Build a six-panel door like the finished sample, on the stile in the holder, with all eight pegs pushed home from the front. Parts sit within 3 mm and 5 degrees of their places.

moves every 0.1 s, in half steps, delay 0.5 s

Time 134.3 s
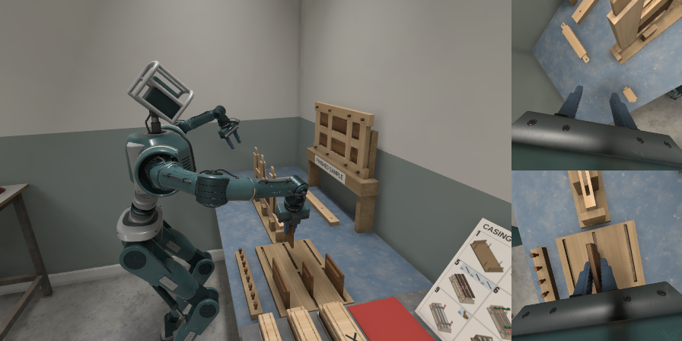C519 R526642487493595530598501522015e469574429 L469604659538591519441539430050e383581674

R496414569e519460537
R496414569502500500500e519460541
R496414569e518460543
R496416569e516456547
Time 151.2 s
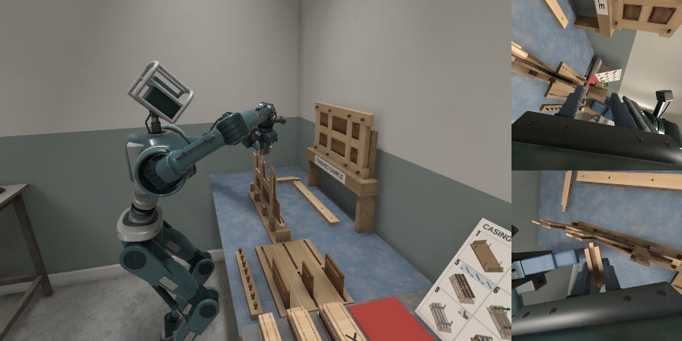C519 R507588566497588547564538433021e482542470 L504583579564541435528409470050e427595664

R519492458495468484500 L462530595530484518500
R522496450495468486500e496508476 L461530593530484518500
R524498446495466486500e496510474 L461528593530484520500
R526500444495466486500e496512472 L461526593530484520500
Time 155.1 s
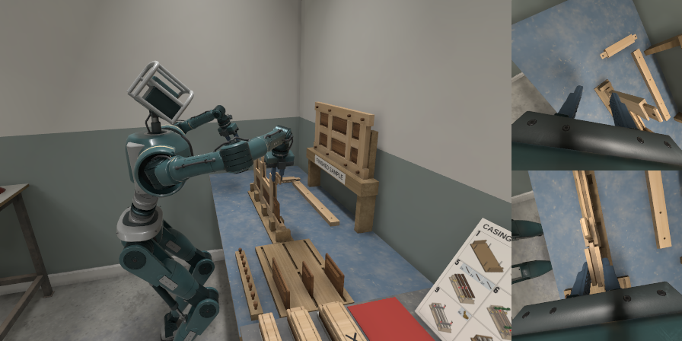C519 R519611536492595531598501522021e484560454 L469603660538590520581478445050e383581674

R500574500
R500550502
R500528502
R500514502
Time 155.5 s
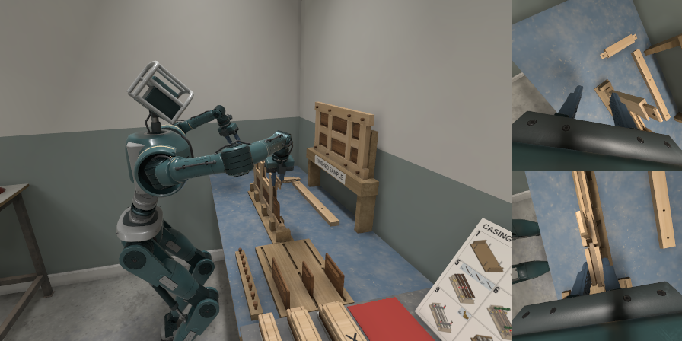C519 R519620536492595531598501522021e485564454 L469603660538590520581478445050e383581674

R498512502
R500512502
R500510502
R500506500
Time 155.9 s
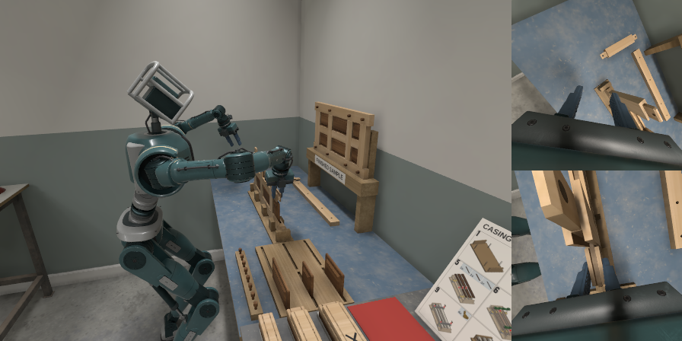C519 R519632536492595531597501522021e486568454 L469603660538590520581478445050e383581674

hold
hold
R500504500500500500515
R500502500
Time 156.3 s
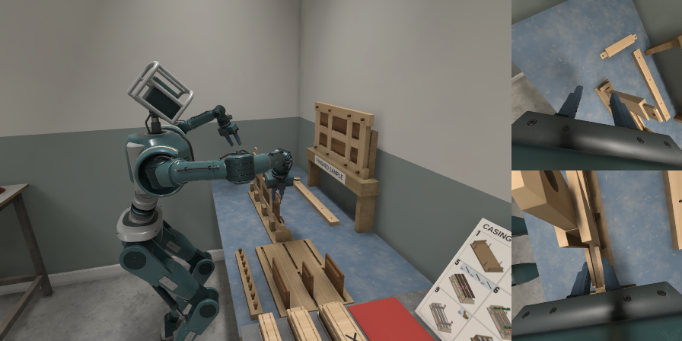C519 R519634537492595531598501522021e487569455 L469603660538590520581478445050e383581674

hold
hold
hold
hold
hold
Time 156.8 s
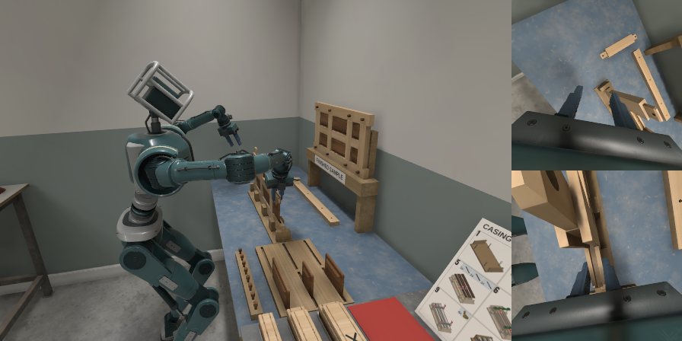C519 R519634536492595530598501522031e487569455 L469603660538590520581478445050e383581674

R501476490 L517516507504508500517
R504452478 L533534515506518500500
R505434459498504498500 L552552524508524497500
R503432442496510494500e471466458 L565564531510528495500
R500442422491518491500e457466441 L573572532512532495500
R494460406489524489500e450478434 L573572534512532495500
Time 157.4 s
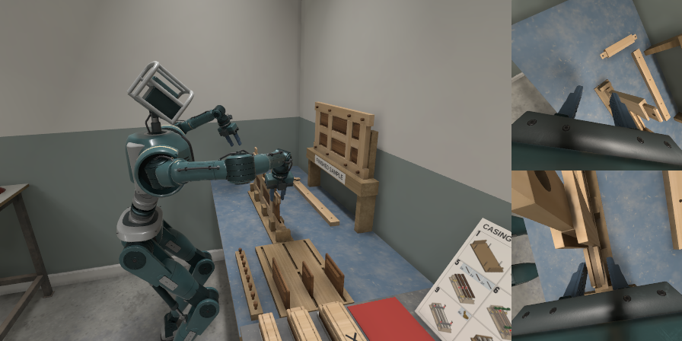C519 R518634536492595531597501522036e486569454 L470603660538590520580478445050e383581674

R492474398487526487500e444492428 L573572534513532493500
R490476398489528485500e440498431 L573570534513530493500
R490476398489528483500 L573572534513530493500
R492474398489528483500 L573572534515530493500
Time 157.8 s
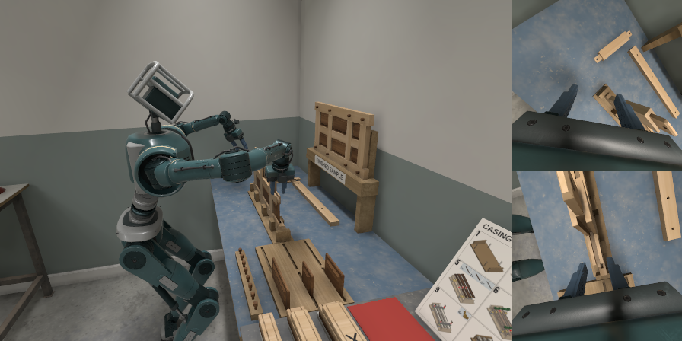C519 R519620527497596529598498517036e480563445 L481615665543588518568481430067e388584674

R492476396489528483500 L573572534515530493500e550526492
R492474396491528483500 L573572532515530493500e551530488
R492474398493528483500 L573570534515528493500e555534484
R492474400493528483500 L565574531515526493500
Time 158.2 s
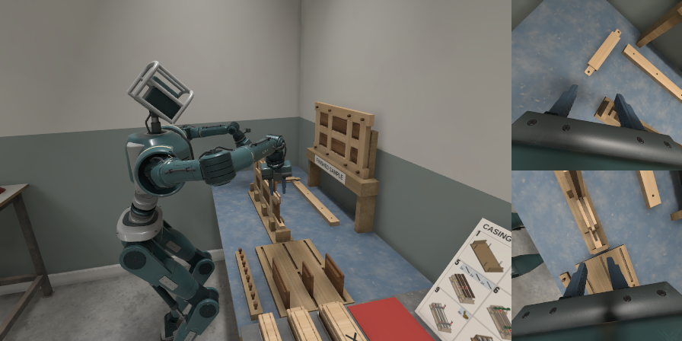C519 R517614506512597520599489498036e467562430 L496630672550585515550486415067e396590674

R491478410495524482500 L546566522512520495500
R492480424495520484500 L523556510508510497500
R496486446497514488500 L510538503504504498500
R499492468498510494500 L504522502
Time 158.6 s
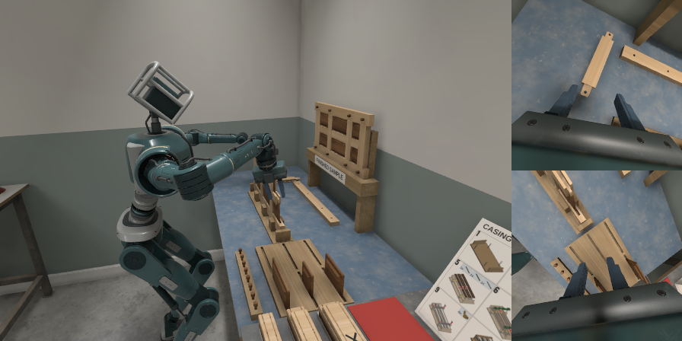C519 R516608484527596510595475480036e453568418 L511645679557581512530494405067e407597671

hold
R500498496498502498500 L500502500
hold
hold
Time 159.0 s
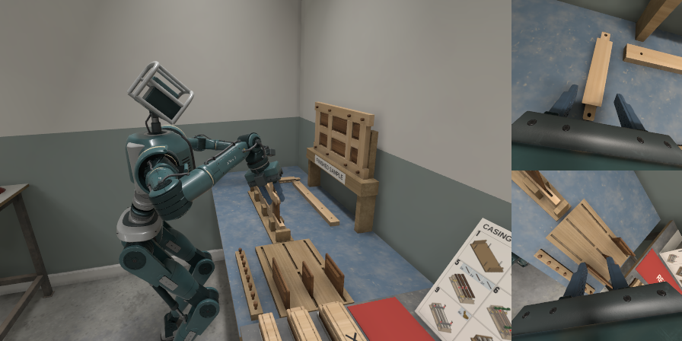C519 R514604466540592501586463466036e443576412 L519659683560579511518501402067e413602668

hold
L498514500
L496528500498500498500
L498544500
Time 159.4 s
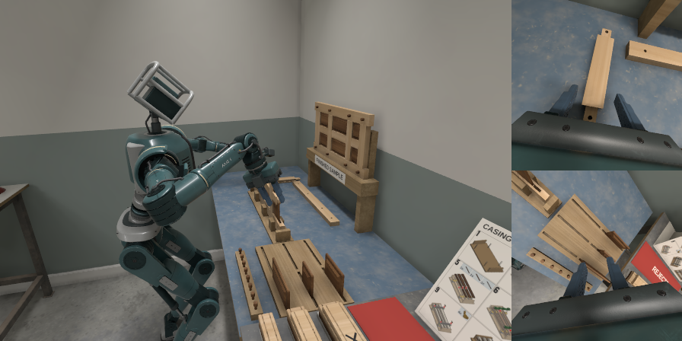C519 R514603464542591499584461463036e442577412 L520661683560579511518500402067e413603668

L500546500500500498489
L500538500
L498524500
L500510500
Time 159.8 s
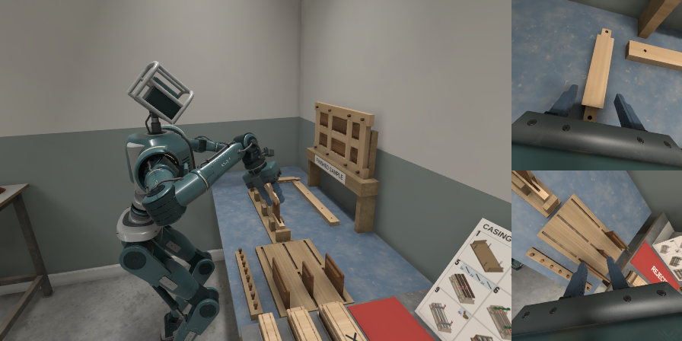C519 R514603464542591499584460463036e442577412 L519662683561579511518500402067e413604668

L500504500
hold
L500500502500500500460
L500500500500500500460
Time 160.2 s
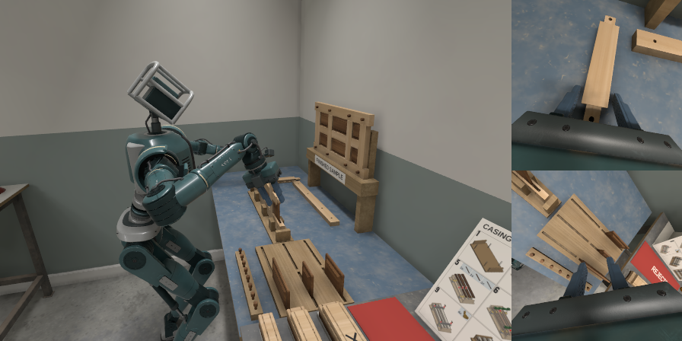C519 R514603464542591499584461463036e442577412 L519671683561578511517500402056e414607667

L500500500500500500460
L500500500500500500460
L500498500500500500490
L500484500500500500490
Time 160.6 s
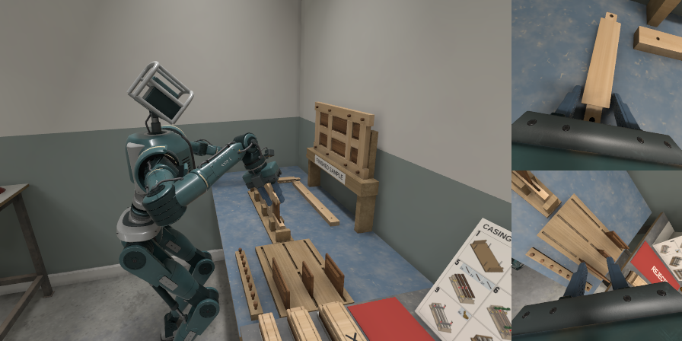C519 R514603464542591499584461463036e442577412 L519672683561578511517500402056e414607666

L500466500500500500490
L500446500
L500440500
L500450500
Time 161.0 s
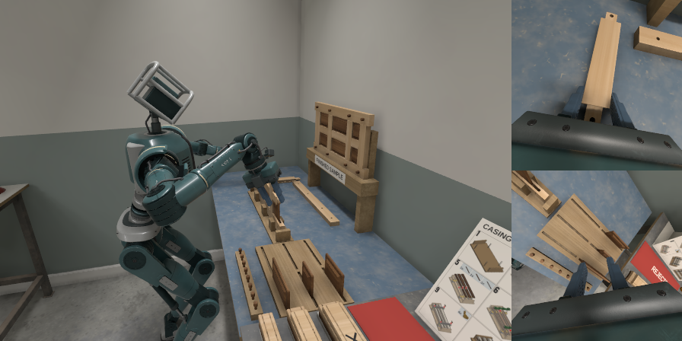C519 R514603464542591499584461463036e442577412 L519672683561578511517500402045e414607666

L500470500500502500500
hold
L500496500
hold
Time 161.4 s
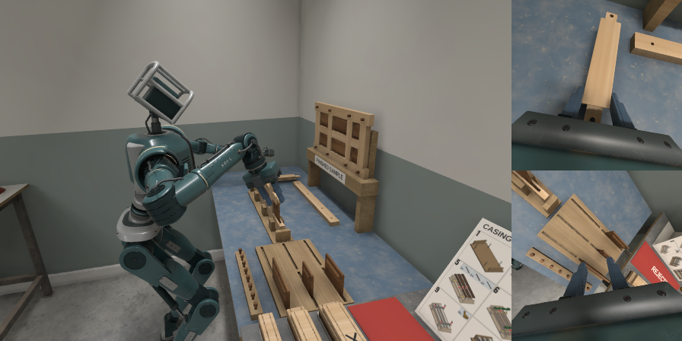C519 R514603464542591499584461463036e442577412 L519664683561578511518500402045e412604668

hold
L500494500502502500500
L500484500506506500500
L500458498508510499500
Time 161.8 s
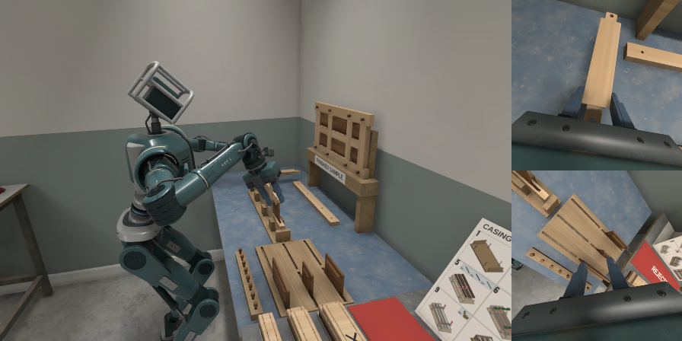C519 R514603464542591499584461463036e442577412 L519658683561579510517500401045e412602669

L500430496508512499500e493468511
L502404496510512499500
L500392494510512499500
L499384492510512499500
L500384494510512499500
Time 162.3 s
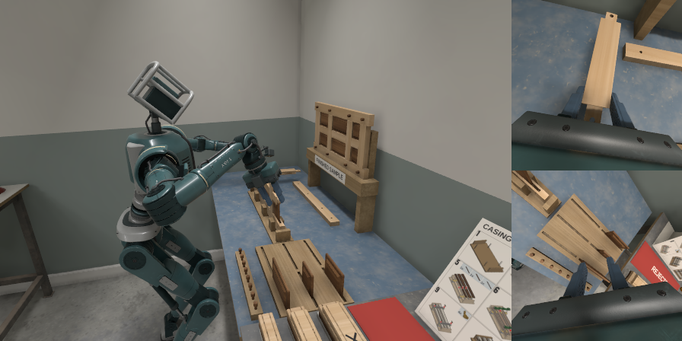C519 R514603464542591499584461463036e442577412 L519655683561578510513503401045e411601669

L500384494508510499500
L499386492508510499500
L501386490510512499500
L501384486512514499500e520464496
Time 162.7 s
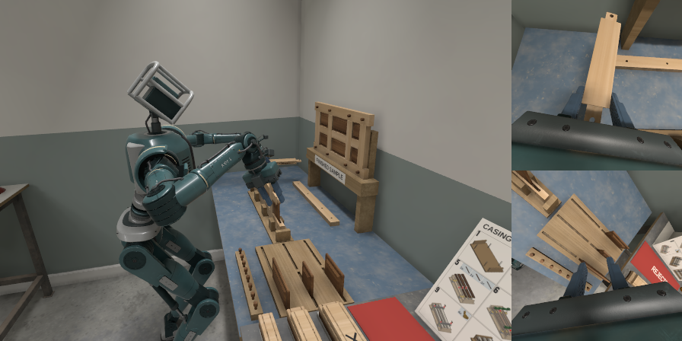C519 R514603464542591499584461463036e442577412 L519630682562578511503511401045e410593671

L498390476514516501500e522460496
L497392462516518501500e523460492
L496400446520522500500
L497406432522526500500
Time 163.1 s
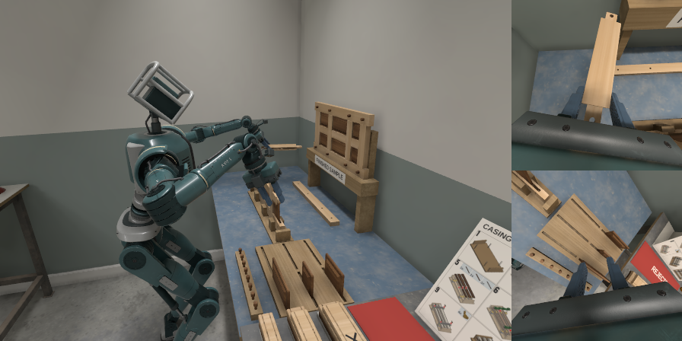C519 R514603464542591499584461463036e442577412 L519609681563577511496517402045e412587671

L494420422524528500500
L493432416526530500500
L495444412526530500500
L495452408526530502500
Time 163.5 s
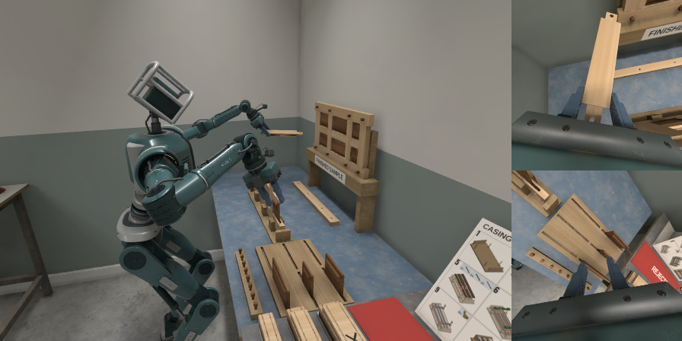C519 R514603464542591499584461463036e442577412 L518584671564576512481530407045e417579670

L494462404526528502500
L492468402526528502500e527470482
L492476402526528502500
L492480402526530502500
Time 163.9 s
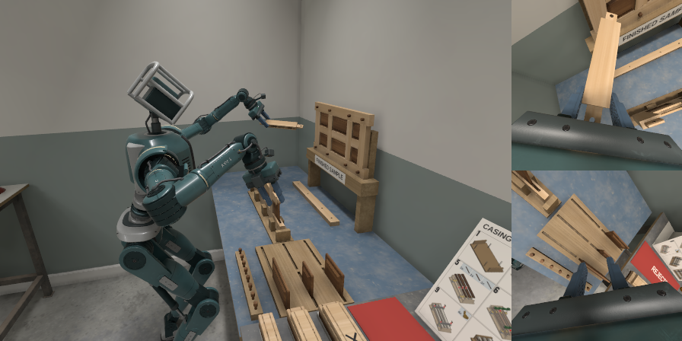C519 R514603464542591499584461463036e442577412 L517571656565575512464545418045e422573667

L494484400526530502500
L494488400526528502500
L492490398526528502500
L492492398526528502500
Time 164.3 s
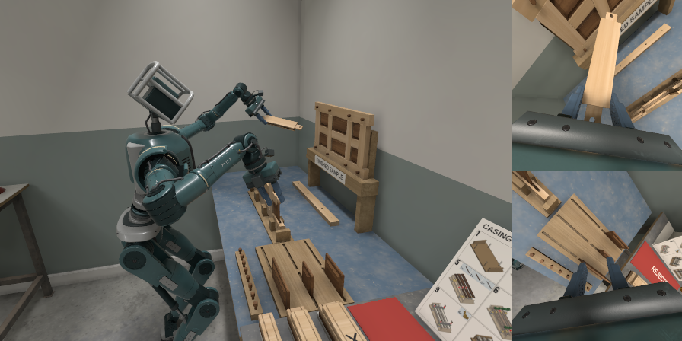C519 R514603464542591499584460463036e442577412 L516564636566574513448558437045e429567663

L494496398526528502500e538468455
L494498404526526500500
L495498438516516501500
hold
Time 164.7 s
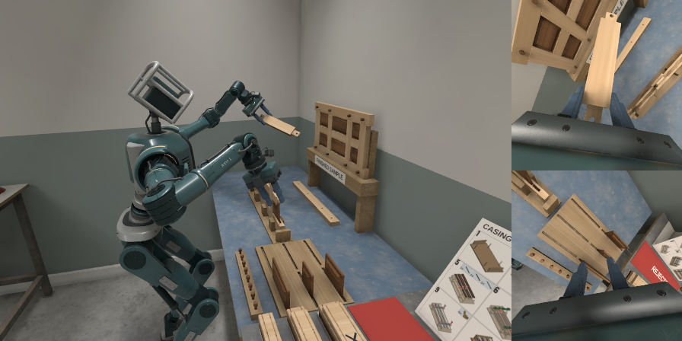C519 R514603464542591499584461463036e442577412 L514562614568572513436567462045e437563656

L500500500498502500500
hold
L500498494502502498500
L497498458512510499500
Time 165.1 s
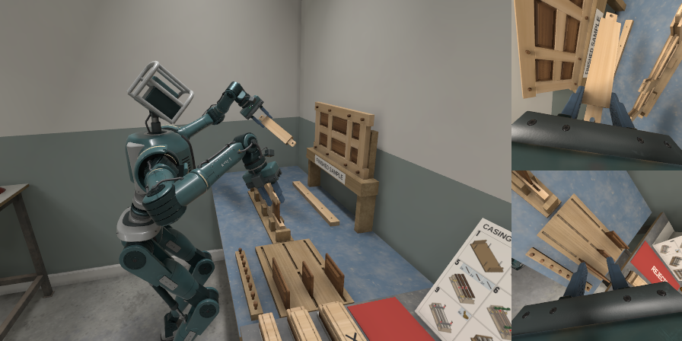C519 R514603464542591499584461463036e442577412 L513561595569571514431571486045e444557647

L494500420522520502500
L494502398526526504500
L494502398528528502500e525456434
L492502400528528502500e515448433
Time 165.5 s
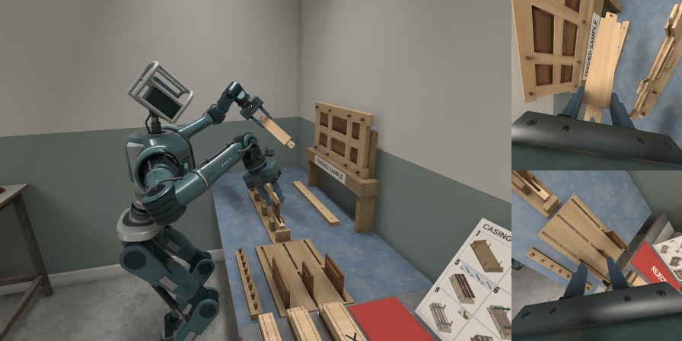C519 R514603464542591499584461463036e442577412 L513561595569571513430571487045e444557647

L492502402528528502500e514456429
L492504402528528502500
L494504406528526502500
L493506408528526502500
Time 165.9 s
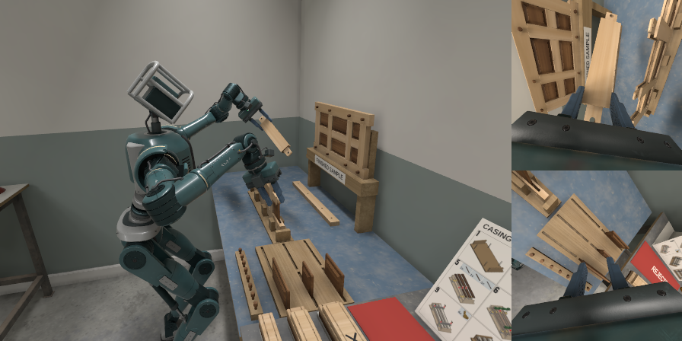C519 R514603464542591499584461463036e442577412 L512562576570570514429569512045e451551635

L493508410528526502500
L493510412528528502500
L493510416528528504500
L494514420528526504500
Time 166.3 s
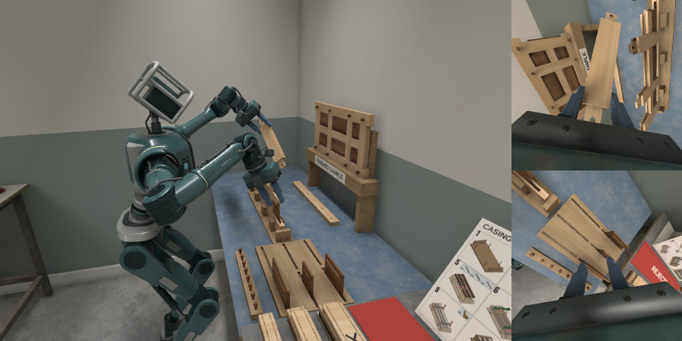C519 R514603464542591499584461463036e442577412 L510562556572568515433562540045e454543619

L496518426528526504500
L497524432528526502500
L495528442528526502500e496498446
L496538456530526502500
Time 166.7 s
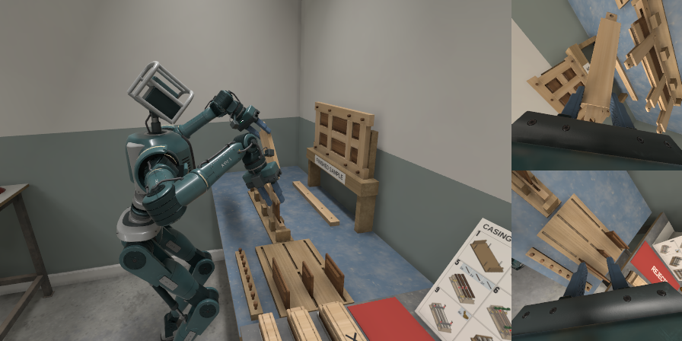C519 R514603464542591499584461463036e442577412 L509564537573566515442550564045e456541602

L498546470530524504500
L500554480528524504500
L503552486528524504500
L505542492524522504500
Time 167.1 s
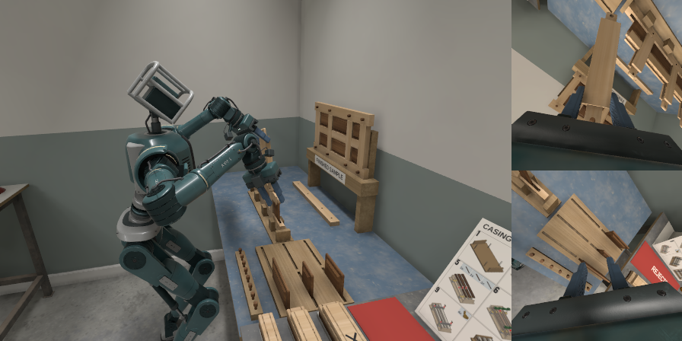C519 R514603464542591499584461463036e442577412 L508570522575564516457530585045e456541589

L510530499520516502500
L515520509512510501500
L515514513506506502500
L511508511
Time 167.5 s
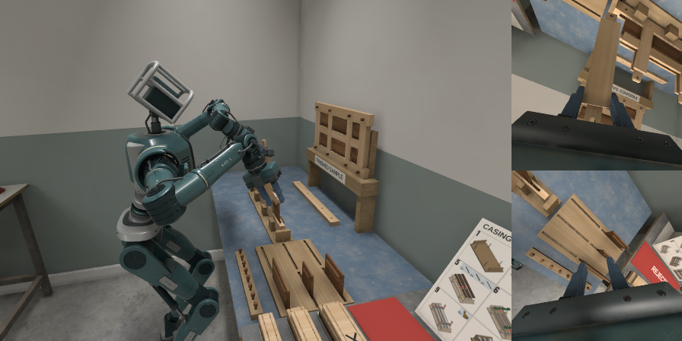C519 R514603464542591499584461463036e442577412 L508580518576563516470512595045e457543584

L504502506
L502500502
hold
hold
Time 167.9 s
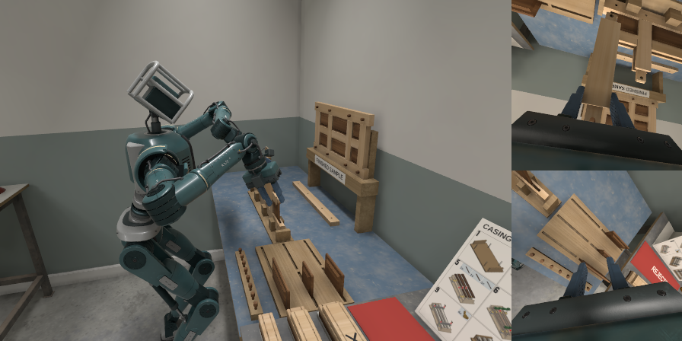C519 R514603464542591499584461463036e442577412 L510585519576562516479501598045e458545585

hold
hold
L521502506
L541504513
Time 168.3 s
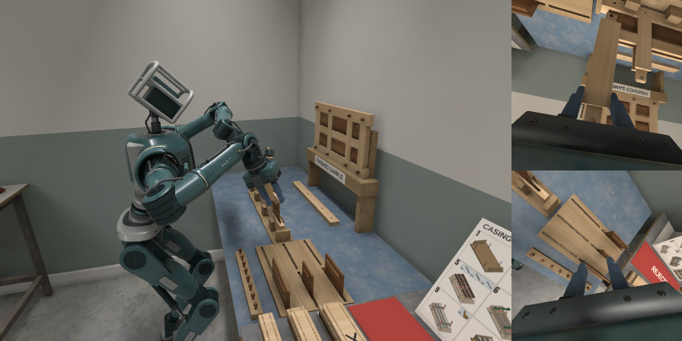C519 R514603464542591499584461463036e442577412 L511586520576563516479501598045e458546585

L553504516500500498500
L549504514
L531506508
L510510503
L500512500
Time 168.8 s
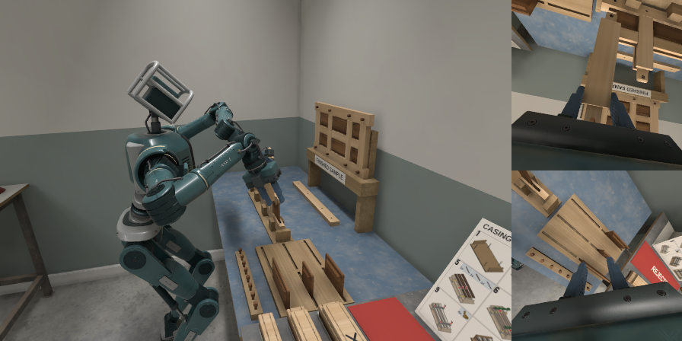C519 R514603464542591499584461463036e442577412 L517586522576563516478501598045e459547586

L498514500
L500518500
L500518500e500500498
hold
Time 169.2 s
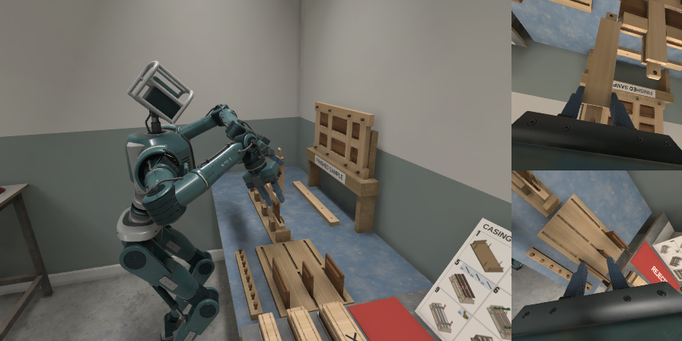C519 R514603464542591499584461463036e442577412 L522588523577562516479501598045e460549587

hold
hold
hold
L500506500
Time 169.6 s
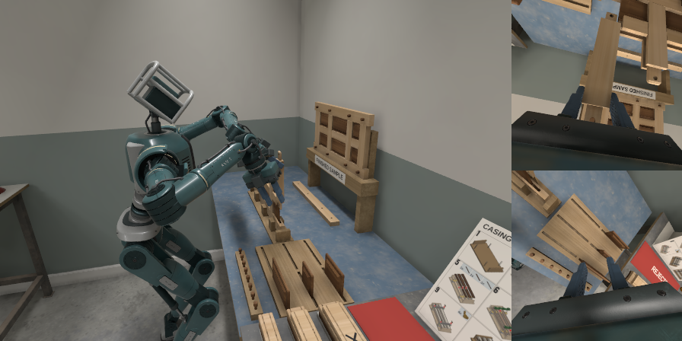C519 R514603464542591499584461463036e442577412 L522591523577562516479501598045e461550587

L500516502
L500550504
L500574506
L500564504502500500500
L498534502
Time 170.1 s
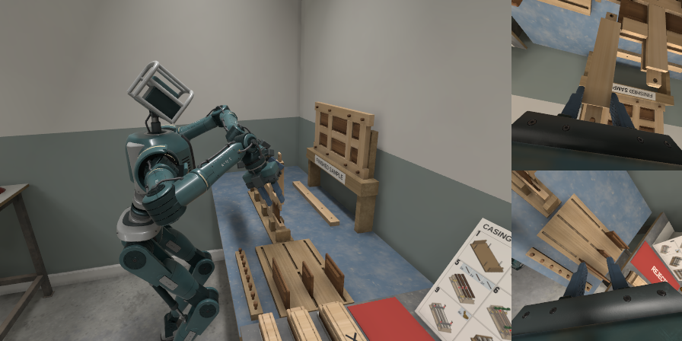C519 R514603464542591499584461463036e442577412 L522592523577562516479501598045e461550587

L498518500
L500518502
L500520502
L500522502
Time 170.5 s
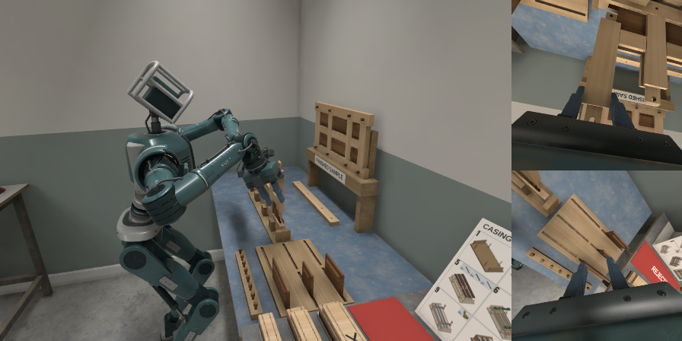C519 R514603464542591499584461463036e442577412 L522604524577562516479501598045e463555587

L500528500
L502534500
L502528500
L500518500
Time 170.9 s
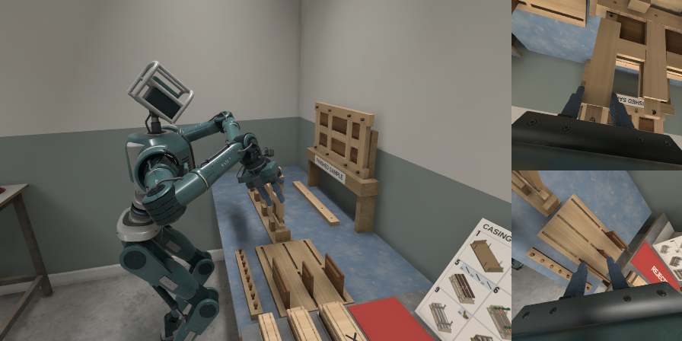C519 R514603464542591499584461463036e442577412 L522608524577562516479501598045e464557587

hold
L500504500
hold
hold
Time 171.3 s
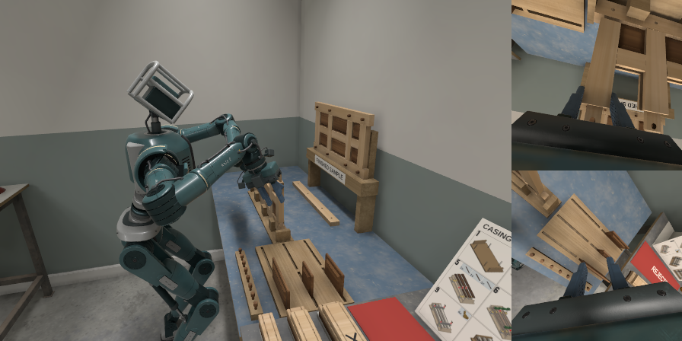C519 R514603464542591499584461463036e442577412 L522614524577562516479501598045e464560586

L500502500500500500514
L500500500
hold
hold
hold
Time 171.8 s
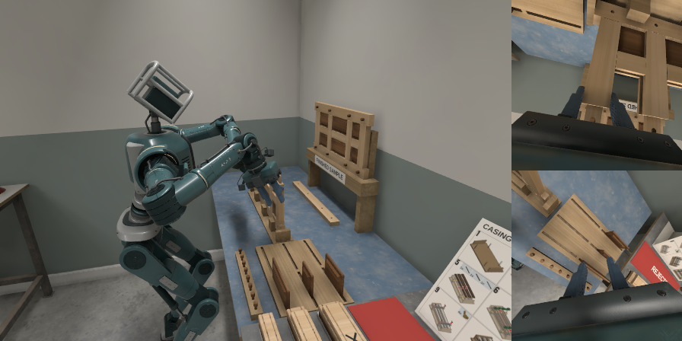C519 R514603464542591499584460463036e442577412 L522615524577562516479501598045e465561586

hold
hold
L478484496
L457468493498498500500
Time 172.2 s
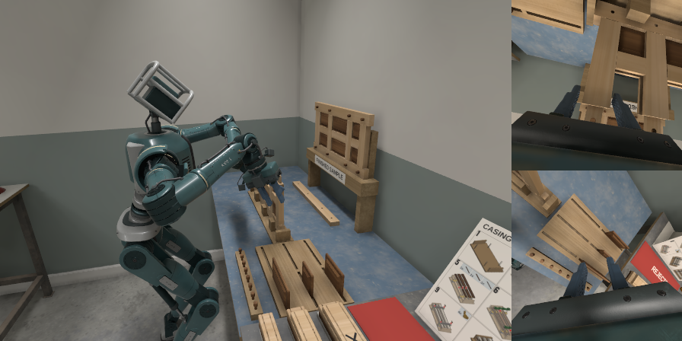C519 R514603464542591499584461463036e442577412 L522615524577562516479501598059e465561586

L440458507492492501500e491466515
L438460529484484501500e493468533
L448470554478478502500e497478556
L462486573474474502500e498490576
L469496585472474502500
L471498589472472502500
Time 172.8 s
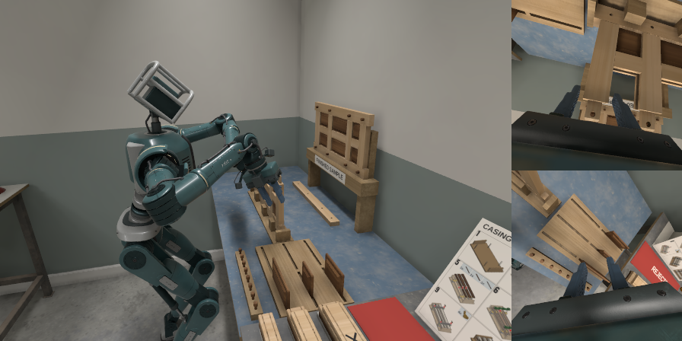C519 R514603464542591499584461463036e442577412 L516610523577562516478502597059e463557587

L473498590472472502500
L475500590474472502500
L475502588474472502500
L475502588474470504500
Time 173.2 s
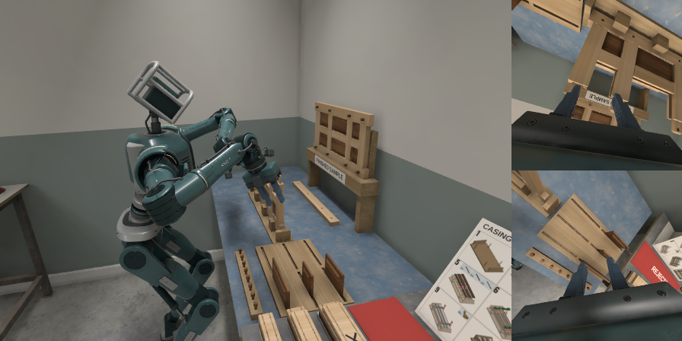C519 R514603464542591499584461463036e442577412 L505605537573566517461520590059e463554602

L475500588476470504500
L475498586476470502500
L475500584476470502500
L475502584476470502500e450514578
